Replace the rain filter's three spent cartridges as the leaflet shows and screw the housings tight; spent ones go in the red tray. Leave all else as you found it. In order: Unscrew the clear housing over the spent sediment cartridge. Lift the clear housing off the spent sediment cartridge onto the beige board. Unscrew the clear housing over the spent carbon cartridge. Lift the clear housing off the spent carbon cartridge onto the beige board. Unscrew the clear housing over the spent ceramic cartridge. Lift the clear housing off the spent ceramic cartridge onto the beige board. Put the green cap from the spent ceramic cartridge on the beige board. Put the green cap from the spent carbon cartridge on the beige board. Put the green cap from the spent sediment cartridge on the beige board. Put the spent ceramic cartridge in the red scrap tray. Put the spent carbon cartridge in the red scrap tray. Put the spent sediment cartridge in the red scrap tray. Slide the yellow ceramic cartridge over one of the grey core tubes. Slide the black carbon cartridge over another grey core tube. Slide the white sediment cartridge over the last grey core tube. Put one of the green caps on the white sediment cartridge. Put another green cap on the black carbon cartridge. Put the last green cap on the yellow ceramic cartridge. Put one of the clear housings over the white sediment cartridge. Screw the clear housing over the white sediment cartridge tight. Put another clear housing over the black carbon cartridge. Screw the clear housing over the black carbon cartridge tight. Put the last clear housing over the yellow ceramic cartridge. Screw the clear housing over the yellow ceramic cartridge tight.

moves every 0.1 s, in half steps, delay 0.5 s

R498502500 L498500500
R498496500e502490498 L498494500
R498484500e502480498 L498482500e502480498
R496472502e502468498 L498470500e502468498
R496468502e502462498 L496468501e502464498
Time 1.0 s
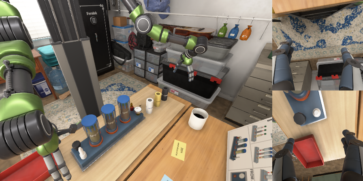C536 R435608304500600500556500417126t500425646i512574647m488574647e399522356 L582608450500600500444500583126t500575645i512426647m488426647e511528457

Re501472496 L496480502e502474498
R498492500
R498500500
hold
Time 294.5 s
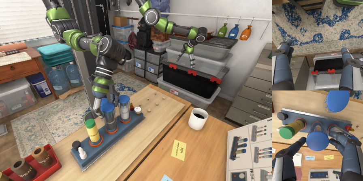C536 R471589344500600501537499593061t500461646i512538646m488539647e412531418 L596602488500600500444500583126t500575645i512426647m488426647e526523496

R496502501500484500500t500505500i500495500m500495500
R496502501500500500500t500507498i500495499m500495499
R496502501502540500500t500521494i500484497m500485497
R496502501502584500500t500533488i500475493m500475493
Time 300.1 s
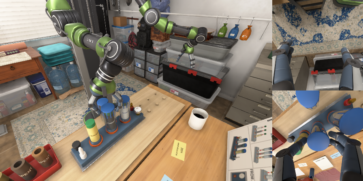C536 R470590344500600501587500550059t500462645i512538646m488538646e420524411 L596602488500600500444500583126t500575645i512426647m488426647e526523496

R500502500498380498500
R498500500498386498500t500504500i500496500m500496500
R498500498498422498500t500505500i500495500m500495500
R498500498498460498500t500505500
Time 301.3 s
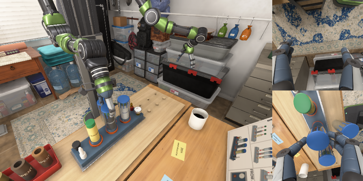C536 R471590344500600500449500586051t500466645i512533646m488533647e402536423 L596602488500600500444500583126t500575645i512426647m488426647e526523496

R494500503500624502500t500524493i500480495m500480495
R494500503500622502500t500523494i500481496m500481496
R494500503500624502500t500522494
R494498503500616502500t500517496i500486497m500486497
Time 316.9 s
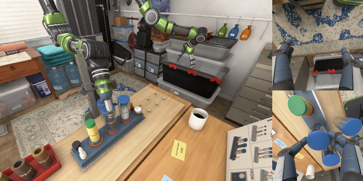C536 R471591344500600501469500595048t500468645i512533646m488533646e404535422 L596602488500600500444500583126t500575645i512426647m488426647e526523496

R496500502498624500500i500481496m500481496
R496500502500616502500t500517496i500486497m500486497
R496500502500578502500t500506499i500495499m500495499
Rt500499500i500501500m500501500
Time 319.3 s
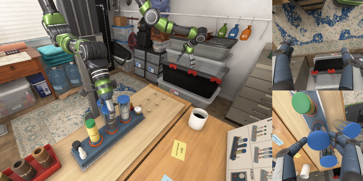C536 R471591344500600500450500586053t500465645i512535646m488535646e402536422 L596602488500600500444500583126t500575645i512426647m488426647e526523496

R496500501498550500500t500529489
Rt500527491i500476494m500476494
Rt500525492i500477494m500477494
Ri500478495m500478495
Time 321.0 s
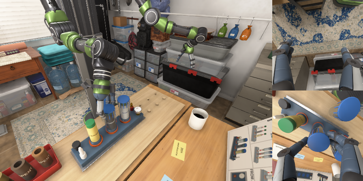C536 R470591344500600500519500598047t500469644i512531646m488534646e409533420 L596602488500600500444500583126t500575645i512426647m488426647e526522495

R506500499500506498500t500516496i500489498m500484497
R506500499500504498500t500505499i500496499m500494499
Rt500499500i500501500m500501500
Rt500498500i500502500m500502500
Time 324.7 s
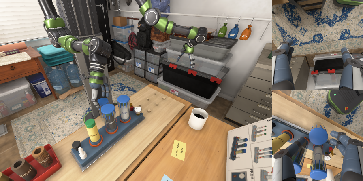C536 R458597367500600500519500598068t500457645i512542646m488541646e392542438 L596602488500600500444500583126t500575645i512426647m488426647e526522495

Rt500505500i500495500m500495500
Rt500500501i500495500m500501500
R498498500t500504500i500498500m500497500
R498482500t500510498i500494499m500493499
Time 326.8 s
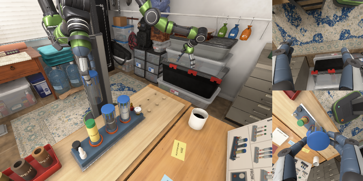C536 R457555347500600501475499597048t500468645i512533647m488533646e401537422 L596602488500600500444500583126t500575645i512426647m488426647e526523495

R496516486
R497512492500498500500
R498506496500498500500
hold
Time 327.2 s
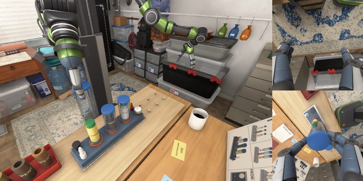C536 R456556331500600501463499593048t500468645i512533647m488533646e403532413 L596602488500600500444500583126t500575645i512426647m488426647e526523496

hold
hold
R496522502
R495548505
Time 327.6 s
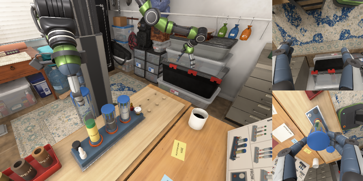C536 R456559328500600500461500592048t500468645i512533647m488533646e402532412 L596602488500600500444500583126t500575645i512426647m488426647e526523496

R495576505
R496592502
R498600500
R498596500
R498578500
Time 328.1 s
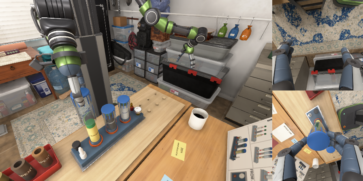C536 R456560328500600500460500592048t500468645i512533647m488533646e402532412 L596602488500600500444500583126t500575645i512426647m488426647e526523496

R496560502
R496542502
R496528501
R496516501
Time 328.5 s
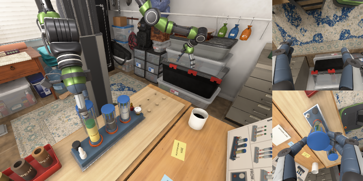C536 R456575329500600500460500592048t500468645i512533647m488533646e400534415 L596602488500600500444500583126t500575645i512426647m488426647e526523496

hold
hold
R496504502500544500500t500517496i500486497
R496504502502586500500t500518495i500485497m500485497
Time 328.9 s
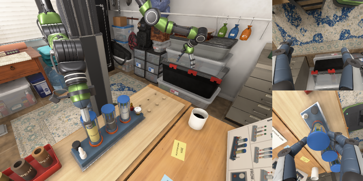C536 R456587329500600500460500592048t500468645i512533647m488533646e400535416 L596602488500600500444500583126t500575645i512426647m488426647e526523496

R496504502500616500500t500519495
R496504502500622500500
R496504502500624500500
R496502502500624502500
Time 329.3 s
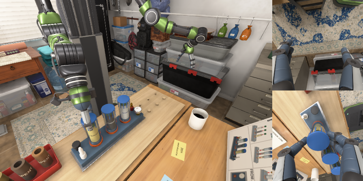C536 R456589329500600500462500592048t500467645i512532647m488532646e400534416 L596602488500600500444500583126t500575645i512426647m488426647e526523496

R496502502500624502500
R496502502500624502500
R496502502500624502500
R494502503502616502500t500514497i500489498m500489498
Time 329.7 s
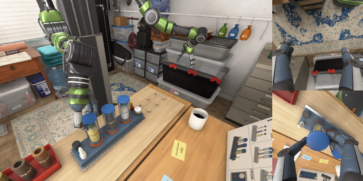C536 R456589329501600501520499598048t500467645i512532646m488532646e405532414 L596602488500600500444500583126t500575645i512426647m488426647e526523496

R494502503502580502500t500505499i500496499m500496499
Rt500499500i500501500m500501500
Rt500498500i500502500m500502500
Rt500497500i500503500m500503500
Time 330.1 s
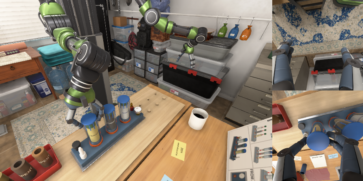C536 R456589329501600500583499556048t500467645i512532646m488532646e414523405 L596602488500600500444500583126t500575645i512426647m488426647e526523496

Rt500496500i500504500m500504500
Rt500495500i500504500m500504500
hold
R498500500500492500500m500501500
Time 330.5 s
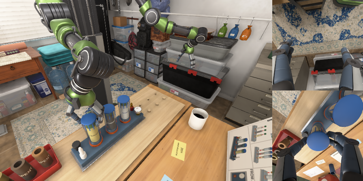C536 R456589329500600500600500505050t500467645i512533647m488534646e420513396 L596602488500600500444500583126t500575645i512426647m488426647e526523496

R500500500500456498500
R498502500500418498500
R498502500498390500500
R496500501498382500500
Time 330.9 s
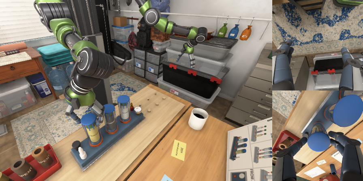C536 R455589329500600500600500505059t500462645i512538647m488538646e420513396 L596602488500600500444500583126t500575645i512426647m488426647e526523496

R496500499498380500500
R496500499498380500500
R498502498498380500500
R498502500500380498500
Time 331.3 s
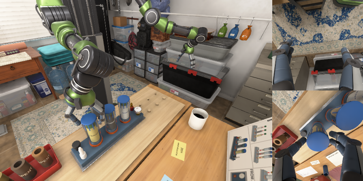C536 R456589329501600501596499528061t500461645i512538647m488539646e418518400 L596602488500600500444500583126t500575645i512426647m488426647e526523496

R498502500500380498500
R498500500498388498500t500504500i500496500m500496500
R498500498496422499500t500505500i500495500m500495500
R498500498498460498500i500495500m500495500
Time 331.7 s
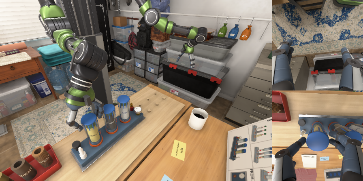C536 R456589329500600501551499586061t500461645i512538647m488539646e409529410 L596602488500600500444500583126t500575645i512426647m488426647e526523496

R498502500500484500500t500505500i500495500m500495500
R496502501500500500500i500497500m500498500
R496502501500540500500t500517496i500487497m500488497
R494502501502582500500t500529490i500476494m500477494
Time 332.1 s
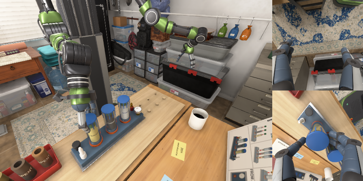C536 R456589329500600501479499598060t500461645i512538647m488538646e401534416 L596602488500600500444500583126t500575645i512426647m488426647e526523496

R494502501500612500500t500534486i500473492m500473492
R494500501500622500500t500531488i500476493m500476493
R494500503500624502500t500529490i500476494m500477494
R494500503500624502500t500527492i500478495m500478495
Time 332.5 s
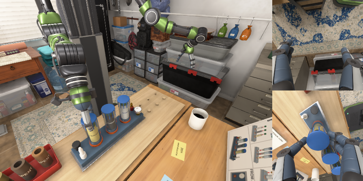C536 R456589329500600500464500593051t500466645i512534647m488533646e400534416 L596602488500600500444500583126t500575645i512426647m488426647e526522496

R494500503500624502500t500525492i500479495m500480495
R495500505500624502500t500524493i500480495
R495500505500624502500t500523494m500481496
R495500505500616502500t500517496i500486497m500486497
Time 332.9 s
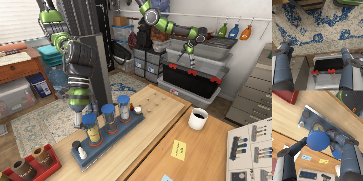C536 R456589329501600501520499598047t500468644i512532646m488532646e405532414 L596602488500600500444500583126t500575645i512426647m488426647e526523496

R495498505500578502500t500506499i500495499m500495499
Rt500499500i500501500m500501500
R496500502502506500500t500498500i500502500m500502500
R496502502502490500500t500497500i500503500m500502500
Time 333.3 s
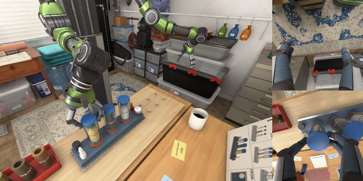C536 R456589329501600500588499547047t500468644i512532646m488532646e416520402 L596602488500600500444500583126t500575645i512426647m488426647e526523496

R498502500500454500500t500496500i500503500m500503500
R498502500500416498500i500503500m500503500
R498502498500390498500
R498502498498382500500t500498500
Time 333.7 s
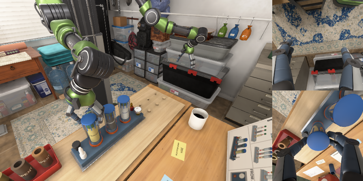C536 R456589329500600500600500505051t500467645i512534646m488534646e420514396 L596602488500600500444500583126t500575645i512426647m488426647e526523496

R498500498498382500500
R498500500498382500500
R498500500498380498500t500499501
R498502500498380498500t500499501
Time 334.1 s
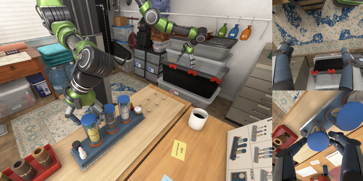C536 R456589329500600501596499529057t500463645i512537646m488537646e418518400 L596602488500600500444500583126t500575645i512426647m488426647e526523496

R498502500498382498500
R498502498498388498500t500504500i500496500m500496500
R498500498498422498500t500505500i500495500m500495500
R496500499498460500500t500505500
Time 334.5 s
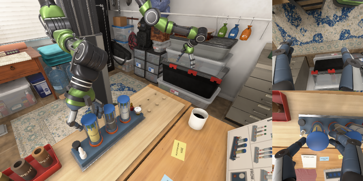C536 R456589329500600501542499591059t500461645i512538646m488538646e407531412 L596602488500600500444500583126t500575645i512426647m488426647e526523496

R496502501500484500500t500505500i500495500m500495500
R496502501500500500500i500497500m500498500
R496502501500540500500t500517496i500487498m500488498
R494502501502584500500t500530489i500476494m500477494
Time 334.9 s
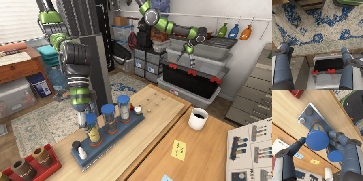C536 R456589329500600501479499598059t500461645i512537646m488537646e401534416 L596602488500600500444500583126t500575645i512426647m488426647e526523496

R494502501500612500500t500533487i500474493m500475493
R494502501500622500500t500529489i500478493m500479494
R494502503498624502500t500524492i500481495m500481495
R494500503500624502500t500521494i500483496m500483496
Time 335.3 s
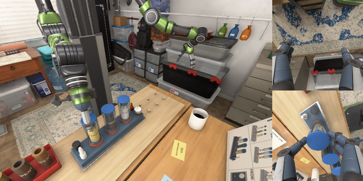C536 R456589329500600500462500592051t500466646i512534647m488533646e400535416 L596602488500600500444500583126t500575645i512426647m488426647e526522496

R494500503500622502500t500520494i500484496m500484496
R494500503500622502500t500520495m500485497
R494500503500624502500i500485497
R495500505500616502500t500515497i500488498m500489498
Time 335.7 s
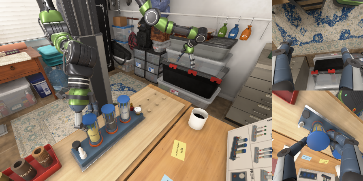C536 R456589329501600501520499598047t500468645i512532646m488532646e405532414 L596602488500600500444500583126t500575645i512426647m488426647e526523496

R495500505500578502500t500505499i500496499m500496499
Rt500499500i500501500m500501500
Rt500498500i500502500m500502500
R496500502t500497500i500502500m500502500
